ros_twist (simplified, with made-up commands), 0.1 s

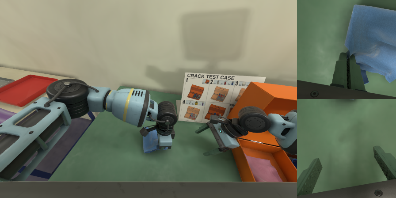R 340 -248 90, 0 47 -88, 100 2 1, 90. L 332 -61 59, -17 1 -98, 98 3 -17, 2. Base. Head 0 44. Camera 149 0 549, 72 0 -70, 0 -100 0

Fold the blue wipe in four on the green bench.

right_twist: {linear: {x: 0.000, y: 0.000, z: 0.000}, angular: {x: 0.00, y: 0.00, z: 0.00}}
right_gripper: {position: 0.090}
left_twist: {linear: {x: 0.000, y: 0.047, z: 0.064}, angular: {x: 0.01, y: -0.23, z: 0.63}}
left_gripper: {position: 0.001}
cmd_vel: {linear: {x: 0.000, y: 0.000}, angular: {z: 0.00}}
head: {pan: 0.00, tilt: 0.00}
